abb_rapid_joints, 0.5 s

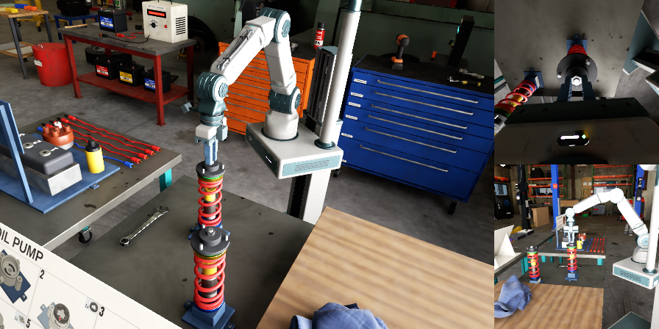R joints -42 29 -5 87 3 64 81, 487 343 320, 0 1 -100, -71 -70 0, 18. Torso joints 517. Base. Camera 773 1217 868, -36 -77 -52, -92 38 7
MoveAbsJ [-42.0,28.8,-5.0,87.1,3.2,64.1,81.4], vmax, fine, tool0;
g_MoveTo 18.1;
Set_torso [516.7];
Set_base [0.0,0.0,0.0];

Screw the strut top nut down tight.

MoveAbsJ [-51.3,30.0,-18.3,86.9,10.4,64.5,138.6], vmax, fine, tool0;
g_MoveTo 13.2;
